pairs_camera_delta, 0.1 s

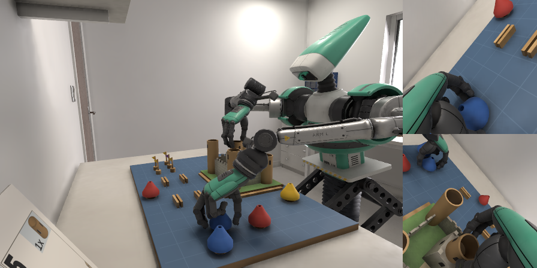R 123 33 858, -1 98 20, -80 12 -58, 38, tips 15 17 125, 24 69 126, 6 69 126, -10 41 60, -21 40 54. L 44 208 578, 3 98 17, 100 -3 1, 58, tips 15 -9 125, 23 -83 126, 6 -82 126, -10 -40 66, -22 -39 60. Base. Camera 347, -3 -98 -18

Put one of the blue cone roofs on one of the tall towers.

R: position x=+0 y=+0 z=+0 grip=-15 thumb thumb_x=+0 thumb_y=+6 thumb_z=-1 index index_x=+0 index_y=-2 index_z=+0 middle middle_x=+0 middle_y=-3 middle_z=-1 ring ring_x=+0 ring_y=+0 ring_z=+1 little little_x=+0 little_y=+0 little_z=+1 | L: position x=+0 y=+0 z=+0 grip=-8 thumb thumb_x=+0 thumb_y=-4 thumb_z=+0 index index_x=+0 index_y=+4 index_z=+0 middle middle_x=+0 middle_y=+6 middle_z=+0 ring ring_x=+0 ring_y=+0 ring_z=+0 little little_x=+0 little_y=+0 little_z=+0 | base forward=+0 left=+0 turn_left=+0.0
